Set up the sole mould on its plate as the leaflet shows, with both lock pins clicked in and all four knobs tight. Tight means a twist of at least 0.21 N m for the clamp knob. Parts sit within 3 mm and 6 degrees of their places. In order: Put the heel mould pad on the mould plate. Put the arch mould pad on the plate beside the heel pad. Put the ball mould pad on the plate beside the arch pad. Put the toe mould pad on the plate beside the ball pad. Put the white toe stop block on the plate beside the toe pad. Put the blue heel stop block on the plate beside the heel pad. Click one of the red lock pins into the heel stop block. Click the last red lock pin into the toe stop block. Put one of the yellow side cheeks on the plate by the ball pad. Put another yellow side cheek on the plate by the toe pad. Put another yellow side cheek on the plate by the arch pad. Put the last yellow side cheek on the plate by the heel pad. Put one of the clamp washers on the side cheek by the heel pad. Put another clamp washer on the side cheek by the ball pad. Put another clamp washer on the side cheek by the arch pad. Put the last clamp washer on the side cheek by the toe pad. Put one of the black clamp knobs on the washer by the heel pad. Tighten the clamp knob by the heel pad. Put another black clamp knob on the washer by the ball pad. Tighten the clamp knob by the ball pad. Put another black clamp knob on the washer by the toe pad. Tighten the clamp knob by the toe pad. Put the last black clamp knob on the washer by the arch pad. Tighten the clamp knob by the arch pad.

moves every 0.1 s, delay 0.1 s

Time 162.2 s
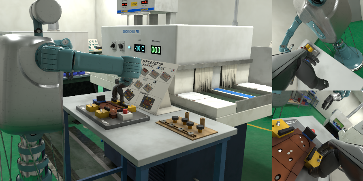C513 R477600604500600500443500582047t516515624i521577625m504577625e496537516 L393572656500600500459500591064t515493624i521413626m504414625e317527670

hold
R500501500t500510499i500494499m501495499
Rt500503500i500498500m500498500
Rt500499500i500501500m500501500
Rt500499500
Rt500499500i500502500m500502500
Rt500498500i500503500m500503500
Rt500494500i500507500m500507500
Rt500494500i500507500m500507500
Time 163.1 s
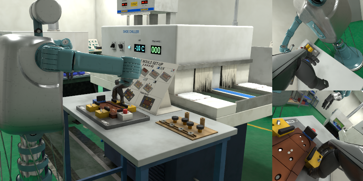C513 R477600604500600500443500582055t516511624i521581626m504581625e496537516 L393572656500600500459500591064t515493624i521413626m504414625e317527670

hold
Rt499498500
hold
R500497500e501494500
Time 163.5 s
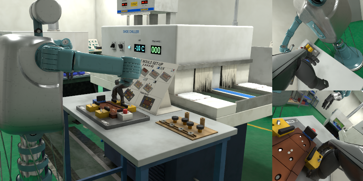C513 R477600604500600500443500582064t515507624i521586626m504586625e496537517 L393572656500600500459500591064t515493624i521413626m504414625e317527670

R500492500t500501500
R500485500
R500479500
R500476499
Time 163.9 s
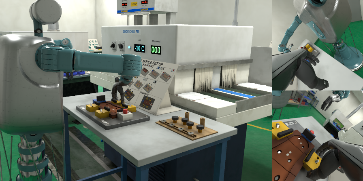C513 R477594604500600500443500582064t515507624i521586626m504586625e496534516 L393572656500600500459500591064t515493624i521413626m504414625e317527670

R500476500
R500480500
R500485500
R500492500
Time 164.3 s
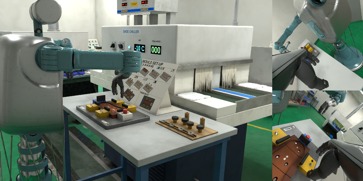C513 R477586604500600500443500582064t515507624i521586626m504586625e497530515 L393572656500600500459500591064t515493624i521413626m504414625e317527670

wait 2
R500500500
hold
Rt500498500i499503500m500495498
Rt500492501i497509501m500478490
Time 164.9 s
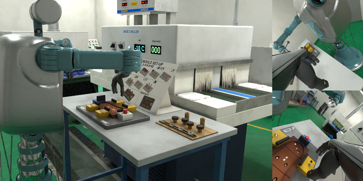C513 R477585604500600500443500582064t515507624i521587626m504585625e497530515 L393572656500600500459500591064t515493624i521413626m504414625e317527670

Rt500485500i495515500m501464472
Rt500483498i495514498m502464460
Ri497510498m501479460
Rm500492477
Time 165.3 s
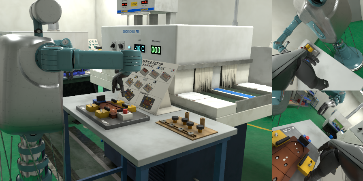C513 R477585604500600500443500582068t515490624i516603625m505545586e497530515 L393572656500600500459500591064t515493624i521413626m504414625e317527670

Rm501498492
Rm501499496
Rm501500497
hold
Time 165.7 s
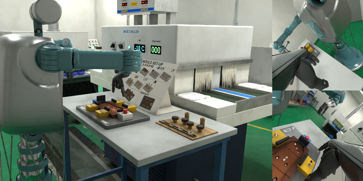C513 R477585604500600500443500582071t515488623i516605624m506543575e497530515 L393572656500600500459500591064t515493624i521413626m504414625e317527670

R503500497t500511502i499490502
R510501490500502500500t500516502i499484502
R518502481500506500500t500516501i500484501e502497478
R527503472500513500500t500512500i500489500e501495467
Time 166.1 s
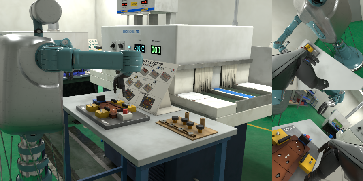C513 R481586600500600500447500585050t515502625i515591626m506544574e497529511 L393572656500600500459500591064t515493624i521413626m504414625e317527670

R533503466500520500500t500511500i500490500e499496458
R536504462500524500500t500513500i500489500e496496454
R537505461500525500500t500513500i500489500e494496456
R538505461500526500500t500511500i500489500
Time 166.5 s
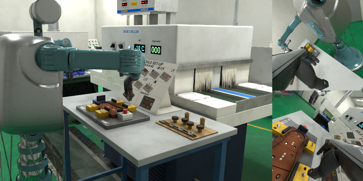C513 R496587585500600500477500597030t515516625i515578626m506544574e496528492 L393572656500600500459500591064t515493624i521413626m504414625e317527670

R538505460500526500500t500501500i500497500
R538504460500526500500i500498500
R538504461499526500500t500502500i500498500
R538504461499526500500t500504499i500494499
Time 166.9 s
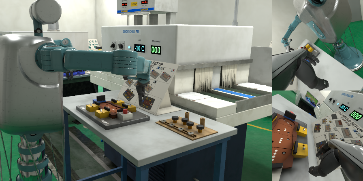C513 R513589569499600500515500599025t515518625i515573626m506544574e492528477 L393572656500600500459500591064t515493624i521413626m504414625e317527670

R538505461500526499500t500502500i500498500e488498475
R538505460500526499500t500502500e489498479
R537505462500524500500e491500484
R533506466500518500500
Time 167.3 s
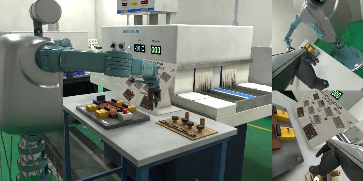C513 R529591552500600500550500586020t515522624i515571626m506544574e487527467 L393572656500600500459500591064t515493624i521413626m504414625e317527670

R526509473499511500500
R515511484
R507511493500501499500
hold
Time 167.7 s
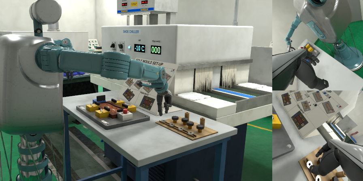C513 R537595545500600500559500581020t515522625i515571626m506544574e486529466 L393572656500600500459500591064t515493624i521413626m504414625e317527670

hold
hold
R500503500
R500507499
R500512499
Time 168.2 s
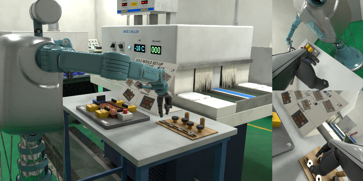C513 R537597545500600500559500581020t515522625i515571626m506544574e486529466 L393572656500600500459500591064t515493624i521413626m504414625e317527670

R500515499
R500515500
R500512500t500503500i500496500
R500509500t500508500i500494500
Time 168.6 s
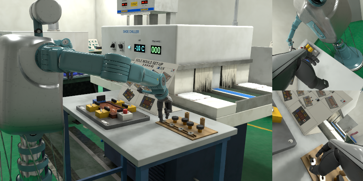C513 R537602544500600500558500581020t515522625i515571626m506544574e487531467 L393572656500600500459500591064t515493624i521413626m504414625e317527670

R500506500t500510500i500494500
Rt500505500i500494500
Rt500504500i500494500
Rt500502499i500495499
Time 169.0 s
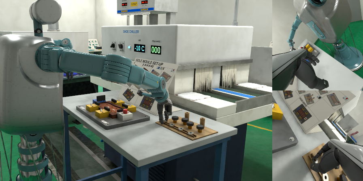C513 R537604544500600500559500581010t515530625i515566626m506544574e487532467 L393572656500600500459500591064t515493624i521413626m504414625e317527670

Rt500506498i501493498m500500497
hold
Rt500509498i501492498m500500497
R500499500m500500497
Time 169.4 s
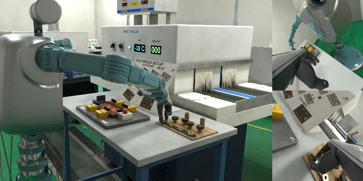C513 R537604544500600500558500581009t515530624i515564626m507544572e487532467 L393572656500600500459500591064t515493624i521413626m504414625e317527670

R500491500t501509498m500500497
R499480501t501508498m500500497
R498469503
R494463507500499500500m500500497
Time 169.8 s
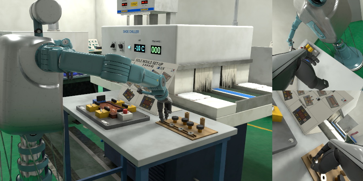C513 R537599545500600500558500581008t515530624i515564626m507544569e486530465 L393572656500600500459500591064t515493624i521413626m504414625e317527670

R483469518500496500500e502488503
R472479529500493501500
R467489536499491501500m500501498
R465497538499490500500
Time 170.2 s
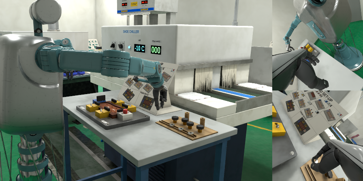C513 R528587553500600500553500585008t515530624i515564626m507544566e488526468 L393572656500600500459500591064t515493624i521413626m504414625e317527670

R464500538500489500500
R464500538501489500500
R464500538501490500500e512497527
R464500538500490501500
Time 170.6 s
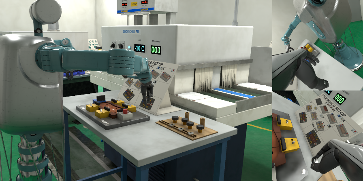C513 R513587569500600500539500592009t515530624i515564626m507545565e492526478 L393572656500600500459500591064t515493624i521413626m504414625e317527670

R465499538500490501500
R465500538500490500500
R464500538500490500500
R464500538501489500500
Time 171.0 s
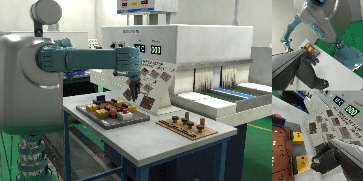C513 R497587585500600499525501597009t515530624i515564626m507545565e496526492 L393571656500600500459500591064t515493624i521413626m504414625e317527670

R465501538501490500500e505499538
R467501536500492500500e503498538
R473502529500494500500e501500532
R480504521
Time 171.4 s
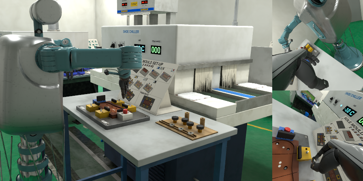C513 R482587600500600499512500599009t515530624i515564626m507545565e497526508 L393572656500600500459500591064t515493624i521413626m504414625e317527670

R489507512
R495507505
R499506501
R499505500
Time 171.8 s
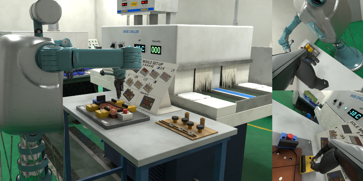C513 R478590605500600500511500599009t515530624i515564626m507545565e497528512 L393572656500600500459500591064t515493624i521413626m504414625e317527670

R500503500
hold
hold
hold
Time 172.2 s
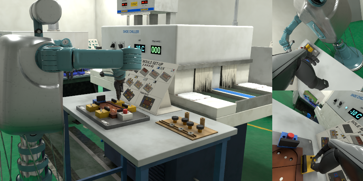C513 R478591605500600500510500599009t515530624i515564626m507545565e497528512 L393572656500600500459500591064t515493624i521413626m504414625e317527670

hold
R501502500
R502503500
R502504500
R501504500
R500505500
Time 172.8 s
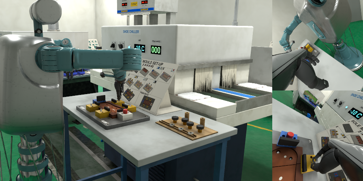C513 R479592605500600500510500599009t515530624i515564626m507545565e497529512 L393572656500600500459500591064t515493624i521413626m504414625e317527670

R499505500
R499504500
R500503500
hold
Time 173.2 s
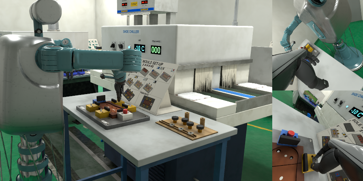C513 R479594605500600500511500599009t515530624i515564626m507545565e497530512 L393572656500600500459500591064t515493624i521413626m504414625e317527670

hold
Rt500506499i501494499
Rt500502500i500498500
Rt500499500i500501500
Rt500499500i500502500
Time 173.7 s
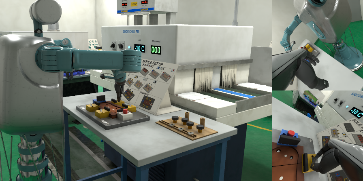C513 R479594605500600500510500599010t515529625i515564626m507545565e497530512 L393572656500600500459500591064t515493624i521413626m504414625e317527670

R500502500t500499500i500503500
Rt500498500i499503500
Rt500495500i499507500m500500502
Rt501492499i500509499m500499505
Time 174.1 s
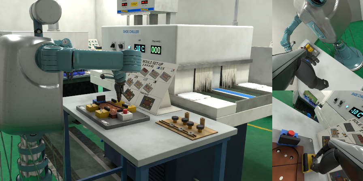C513 R479594605500600500511500599012t515528625i515565626m507545565e497530512 L393572656500600500459500591064t515493624i521413626m504414625e317527670

Rt500492499i500509499m500500504
Rt500493500m499499506
R500499499t500495500i500504500m499499505
R502491498t500500501m500499505
